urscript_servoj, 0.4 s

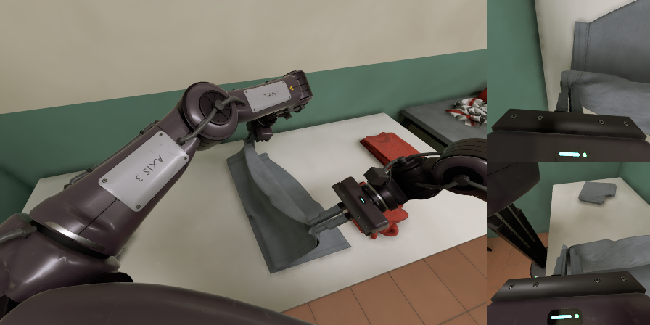R joints 87 67 -89 119 -61 46 35, 337 -102 234, -40 71 -58, 87 49 0, 6. L joints 98 -12 -132 30 -83 18 73, 661 129 163, 15 40 -90, -82 -46 -34, 3. Torso joints 736. Base. Head 14 49. Camera 132 17 644, 64 16 -75, 25 -97 0
servoj([1.5234, 1.1622, -1.5614, 2.0850, -1.0618, 0.8080, 0.6136]) # right
rq_move(241) # right
servoj([1.7044, -0.2109, -2.3075, 0.5240, -1.4522, 0.3086, 1.2714]) # left
rq_move(248) # left
set_torso([0.736])
set_base([0.000, 0.000, 0.0000])
set_head([0.2504, 0.8493])

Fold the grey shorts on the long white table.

servoj([1.5147, 1.1713, -1.6287, 1.9160, -1.1588, 0.8993, 0.3756]) # right
rq_move(240) # right
servoj([1.7057, -0.2090, -2.3061, 0.5279, -1.4515, 0.3054, 1.2741]) # left
rq_move(252) # left
set_base([0.000, 0.000, -0.0005])
